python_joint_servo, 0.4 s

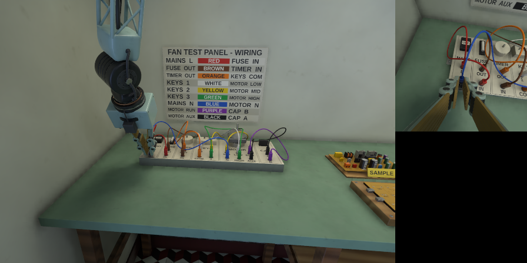R joints 42 57 103 87 -22 -44, 600 -693 68, 0 -50 -86, -100 0 0, 11. Torso joints 241. Base. Camera 361 2 416, 8 -93 -36, -100 -8 1
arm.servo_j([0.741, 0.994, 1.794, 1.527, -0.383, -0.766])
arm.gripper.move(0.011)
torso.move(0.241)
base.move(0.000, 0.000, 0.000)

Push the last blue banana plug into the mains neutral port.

arm.servo_j([0.742, 0.993, 1.796, 1.522, -0.383, -0.761])
arm.gripper.move(0.026)
